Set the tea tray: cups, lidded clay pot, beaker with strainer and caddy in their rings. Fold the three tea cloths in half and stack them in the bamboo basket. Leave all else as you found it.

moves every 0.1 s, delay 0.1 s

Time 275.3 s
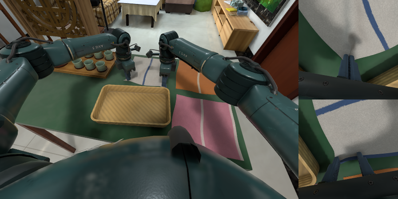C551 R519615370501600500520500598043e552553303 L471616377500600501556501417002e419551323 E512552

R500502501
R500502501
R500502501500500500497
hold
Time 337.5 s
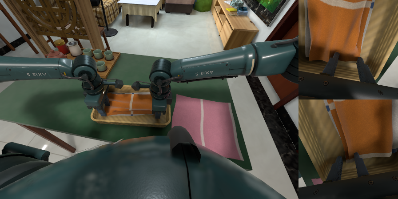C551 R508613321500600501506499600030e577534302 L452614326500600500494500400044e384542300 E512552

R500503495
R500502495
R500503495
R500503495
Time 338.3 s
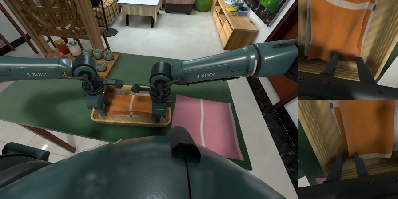C551 R508613318500600501506499600030e577534302 L452614326500600500494500400044e384542300 E512552

hold
hold
R500501499 L500500500
R500500499 L500499500
R500498499 L500496501
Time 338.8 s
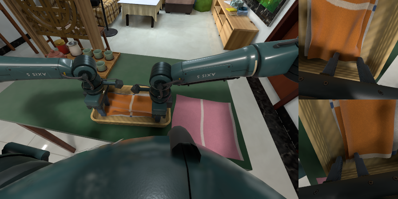C551 R508613317500600500506500600029e577534302 L452613326500600500494500400045e384542300 E512552

R500494499 L500493501
R500491499 L500491500
R500490500 L500490500
R500490500 L500490500
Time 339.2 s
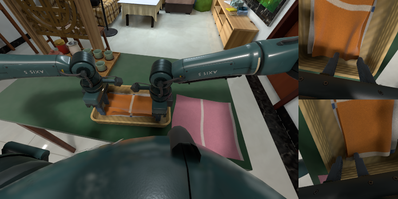C551 R508610317500600500506500600029e578532301 L452610326500600500494500400045e384541299 E512552

R500490500 L501490500
R500490500 L501491500
R500492500 L500492500
R500495500 L499495500
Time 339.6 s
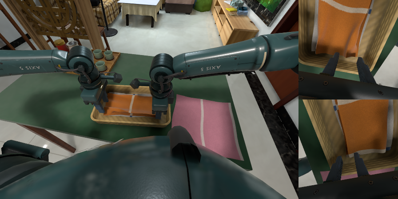C551 R508606317500600500506500600029e578530301 L453606326500600500494500400045e384540299 E512552

R500497501 L500497500
R500498501
hold
hold
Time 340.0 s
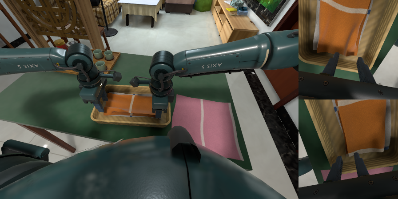C551 R508605317500600500506500600029e579529301 L453605326500600500494500400045e384540299 E512552

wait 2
R500501500500500500510 L500501501500500500497
R500502501 L500502501
R500504502 L501504501
R500505503 L502505500
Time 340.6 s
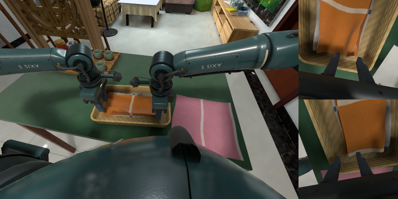C551 R508606317500600500506500600039e578530301 L453606326500600500494500400042e384540299 E512552

R500506505 L502507501
R500506505 L502507501
R500507504 L502507501
R499507503 L501507500
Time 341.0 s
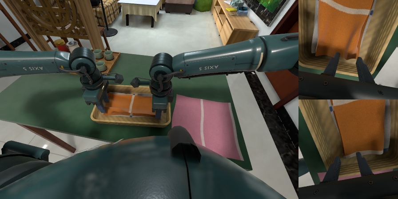C551 R508608319500600500506500600039e578532301 L454609327500600500494500400042e385541300 E512552

R499506502 L500506500
R500505501 L500505501
R500506500 L501505501
R500506500 L500505500
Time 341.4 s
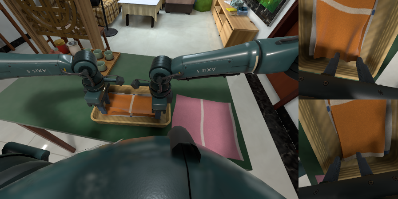C551 R508611320500600500506500600039e577533302 L454611327500600500494500400042e385542301 E512552

R500505500 L500505500
R501504500 L500504500
R500503500 L500503500
hold
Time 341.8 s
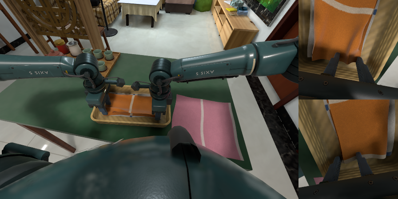C551 R508613320500600500506500600039e577534302 L454613327500600500494500400042e385542301 E512552

L500501500
R500500500
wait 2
R500500500500500500497 L500500500501500500497
hold
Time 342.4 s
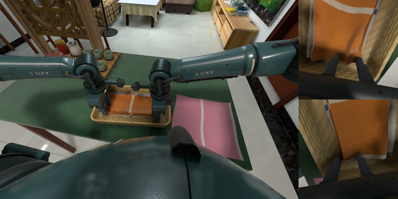C551 R508613320500600500506500600039e577534302 L454613327500600500494500400042e385542301 E512552

R500500500500500500497
L500500500499500499497
R500500500500500500497
L500500500500500500497
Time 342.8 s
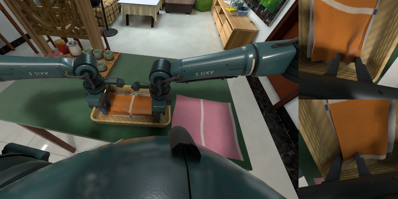C551 R508613320500600500506500600031e577534302 L454613327500600500494500400036e385542301 E512552

R500500500500500500497
L500500500500500500497
R500500500500500500497
L500500500500500500497
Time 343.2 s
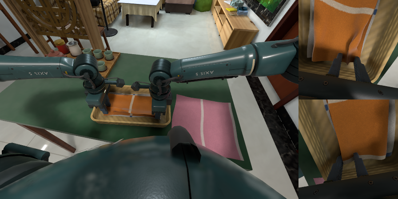C551 R508613320500600500506500600025e577534302 L454613327500600500494500400030e385542301 E512552

R500500500500500500497
L500500500500500500497
hold
hold
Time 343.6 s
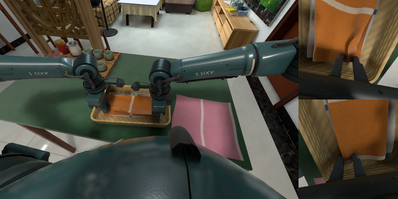C551 R508613320500600500506500600022e577534302 L454613327500600500494500400024e385542301 E512552

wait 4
R500500500500500500497 L500501500500500500497
R500500500500500500508 L500501500500500500496
R500500500500500500497 L500500500500500500508
L500500500500500500497
R500500500500500500497
